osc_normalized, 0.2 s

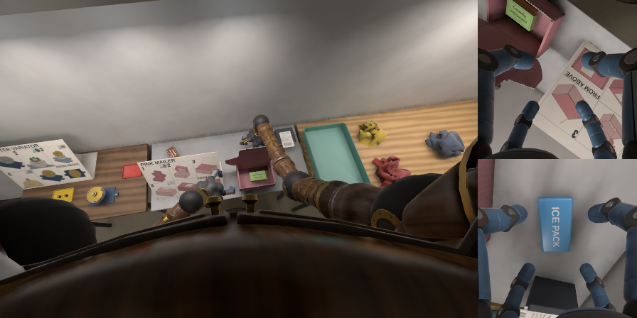R 610 -149 73, 0 0 -100, 93 -36 0, 114, tips 0 -66 179, 67 0 179, 0 67 179, -66 0 179. L 304 79 278, 37 -26 -89, -90 12 -41, 92, tips 0 56 179, 55 0 179, 0 -56 179, -55 0 179. Base. Camera 90 -2 1181, 37 -2 -93, -6 -100 0

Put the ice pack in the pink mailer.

[-0.003, -0.002, -0.014, 0.000, 0.000, 0.000, -0.17, 0.000, 0.000, 0.000, 0.000, 0.000, 0.000, 0.000, 0.000, 0.000, 0.000, 0.000, 0.000, 0.000, 0.000, 0.000, 0.000, 0.000, 0.000, 0.06, 0.000, 0.000, 0.000, 0.000, 0.000, 0.000, 0.000, 0.000, 0.000, 0.000, 0.000, 0.000, 0.000, 0.000, 0.000]
